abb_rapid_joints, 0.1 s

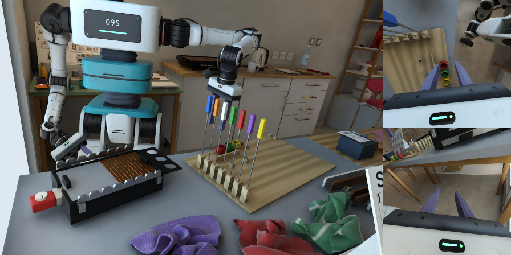R joints -27 12 -11 96 -94 45 -73, 298 -33 676, 42 82 -39, 71 -56 -43, 50. L joints 82 103 -92 131 -91 83 -26, 254 412 896, -6 -4 -100, -81 -58 7, 48. Torso joints 369. Base. Camera 1137 244 1241, -92 8 -38, 4 99 11
T_ROB_R: MoveAbsJ [-27.1,12.4,-11.2,95.7,-93.8,45.5,-73.1], vmax, fine, tool0;
T_ROB_R: g_MoveTo 50.0;
T_ROB_L: MoveAbsJ [82.1,103.0,-92.2,131.3,-91.4,83.3,-26.4], vmax, fine, tool0;
T_ROB_L: g_MoveTo 48.3;
Set_torso [369.4];
Set_base [0.0,0.0,0.0];

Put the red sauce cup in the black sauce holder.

T_ROB_R: MoveAbsJ [-27.0,12.3,-11.2,95.2,-93.6,45.5,-73.5], vmax, fine, tool0;
T_ROB_L: MoveAbsJ [81.4,106.4,-100.0,130.1,-99.6,74.9,-30.4], vmax, fine, tool0;
Set_torso [371.3];
